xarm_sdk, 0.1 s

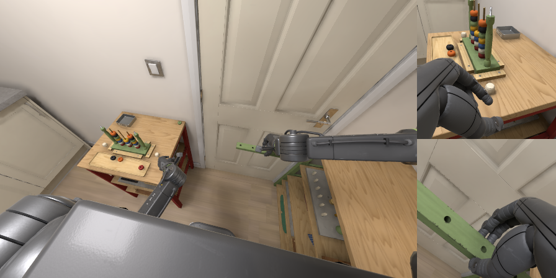R 458 -156 1097, 0 0 -100, 100 -2 0, 23, tips 13 21 104, 20 57 105, 5 57 105, -8 36 47, -18 35 43. L 419 277 939, 68 0 -73, 0 -100 0, 9, tips 12 -24 105, 13 -55 106, 5 -37 63, -8 -34 55, -18 -33 50. Base. Head 12 54. Camera 124 9 1581, 57 13 -81, 21 -98 0
right.set_servo_cartesian([458.4, -155.7, 1096.6, 179.9, -0.2, 89.1])
right.set_gripper_position(246)
right.move_thumb(12.6, 21.2, 104.2)
right.move_index(19.9, 57.0, 104.8)
right.move_middle(5.0, 57.2, 105.0)
right.move_ring(-8.2, 36.3, 46.8)
right.move_little(-18.2, 35.0, 42.5)
left.set_servo_cartesian([419.4, 277.2, 938.7, -179.7, -43.1, -0.2])
left.set_gripper_position(100)
left.move_thumb(12.4, -23.7, 104.5)
left.move_index(12.6, -54.7, 105.5)
left.move_middle(4.9, -36.8, 62.6)
left.move_ring(-8.4, -33.5, 55.1)
left.move_little(-18.3, -33.3, 49.6)
base.move(0.0, 0.0, 0.0)
head.move(12.0, 54.1)

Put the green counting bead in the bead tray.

right.set_servo_cartesian([456.0, -152.6, 1098.2, 179.8, 0.0, 89.1])
right.set_gripper_position(89)
right.move_thumb(14.4, 36.3, 100.1)
right.move_index(18.5, 49.2, 102.8)
right.move_middle(4.7, 50.6, 102.7)
right.move_ring(-8.3, 36.5, 46.6)
right.move_little(-17.9, 35.0, 42.6)
left.set_servo_cartesian([417.3, 279.7, 938.9, -180.0, -43.2, 0.0])
left.set_gripper_position(94)
left.move_thumb(12.4, -23.8, 104.5)
left.move_index(12.2, -54.2, 105.3)
left.move_middle(4.7, -36.9, 62.8)
left.move_ring(-8.5, -33.5, 55.2)
left.move_little(-17.9, -33.3, 49.0)
base.move(15.1, 0.1, 0.0)
